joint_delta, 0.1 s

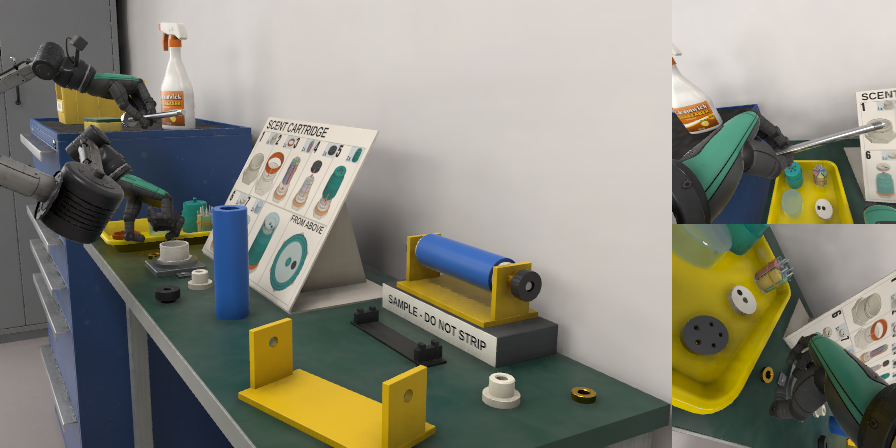R joints 74 8 -70 88 15 -114 63, 553 -17 31, -10 -38 -92, 97 -24 0, 23, tips 16 21 107, 16 73 108, 6 43 74, -10 40 66, -22 39 59. L joints 83 58 -53 115 49 -61 73, 628 149 256, 37 -45 -82, -93 -19 -32, 0, tips 15 -39 124, 21 -53 125, 4 -52 124, -12 -48 121, -27 -58 110. Torso joints 149. Base. Camera -20 -1241 342, 63 75 -20, 77 -64 0

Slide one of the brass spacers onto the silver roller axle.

R499493497488498501501499t500500500i500500501m500500500r500500500l500500500 L500501501500501500500500t503491497i499509496m500500501r501500500l500500500 B500500500
